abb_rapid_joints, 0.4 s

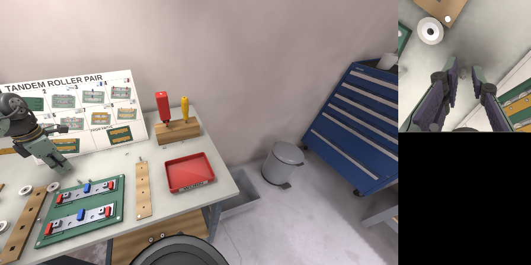R joints -79 107 93 82 -107 -90 -129, 689 349 35, 0 0 -100, 81 59 0, 20. Torso joints 601. Base. Head -18 43. Camera 235 -26 486, 70 -23 -68, -31 -95 0
MoveAbsJ [-78.8,106.8,92.6,82.0,-106.7,-89.9,-128.7], vmax, fine, tool0;
g_MoveTo 20.3;
Set_torso [600.9];
Set_base [0.0,0.0,0.0];
Set_head [-17.9,42.5];

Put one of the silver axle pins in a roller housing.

MoveAbsJ [-79.2,106.8,93.0,82.6,-106.8,-88.9,-128.7], vmax, fine, tool0;
g_MoveTo 0.3;
